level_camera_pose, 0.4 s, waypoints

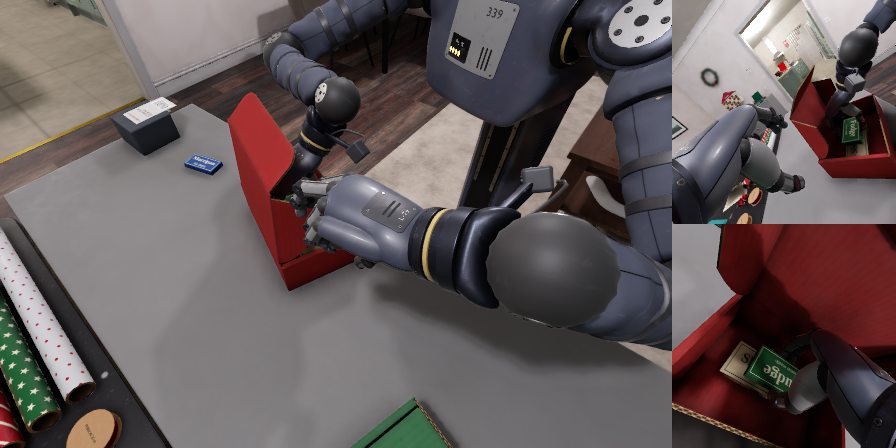R -96 472 441, 0 100 0, -89 0 -45, 46, tips 15 15 124, 23 76 125, 6 76 125, -10 42 56, -22 41 51. L -16 301 249, -42 85 32, 68 53 -51, 75, tips 15 -1 124, 24 -92 126, 6 -91 125, -10 -40 66, -21 -39 60. Base. Camera 526, -4 75 66, 100 5 0
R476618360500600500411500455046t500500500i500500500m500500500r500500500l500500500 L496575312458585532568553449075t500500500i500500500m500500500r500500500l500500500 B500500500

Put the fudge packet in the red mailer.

R476623360500600500411500455031t500513498i500494499m500494499l500501500 L496575312458585532568553449076t499501500
